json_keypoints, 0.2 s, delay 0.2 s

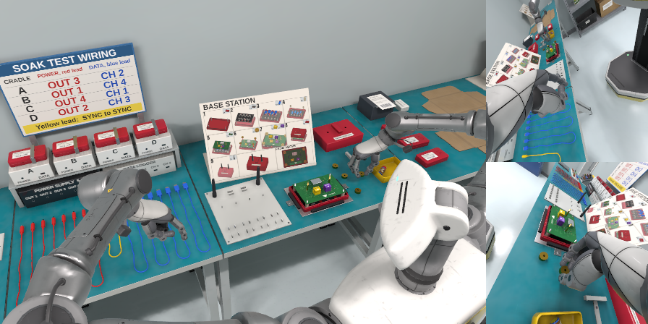R 550 -472 47, 0 1 -100, 52 86 0, 14, tips 16 34 134, 26 64 135, 7 65 135, -11 46 61. L 512 321 231, 0 15 -99, -6 99 14, 0, tips 27 -85 102, 31 -119 131, 6 -44 70, -11 -41 63. Base. Camera -113 455 998, 65 -40 -65, -54 -84 -1
{"right": {"points": [549.8, -472.4, 167.2, 540.8, -486.4, 47.1, 558.6, -457.1, 47.2], "thumb": [15.8, 33.6, 133.8], "index": [26.0, 63.7, 135.5], "middle": [6.8, 64.6, 135.1], "ring": [-10.6, 46.5, 60.5]}, "left": {"points": [512.0, 303.2, 349.8, 511.5, 330.5, 232.5, 512.8, 310.7, 229.6], "thumb": [27.2, -85.3, 102.3], "index": [31.2, -118.8, 130.9], "middle": [5.6, -43.6, 70.3], "ring": [-10.6, -41.1, 63.3]}, "base": [0.0, 0.0, 0.000]}

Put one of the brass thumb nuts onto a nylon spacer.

{"right": {"points": [547.2, -460.9, 191.8, 541.8, -469.0, 71.8, 551.9, -451.3, 71.8], "thumb": [16.6, 43.5, 131.2], "index": [25.1, 59.1, 134.1], "middle": [6.6, 59.2, 133.1], "ring": [-10.6, 46.6, 60.6]}, "left": {"points": [511.9, 303.2, 349.8, 511.4, 330.5, 232.5, 512.7, 310.7, 229.6], "thumb": [27.3, -85.5, 102.6], "index": [31.2, -119.0, 130.9], "middle": [6.3, -43.3, 69.6], "ring": [-10.5, -40.2, 64.1]}}
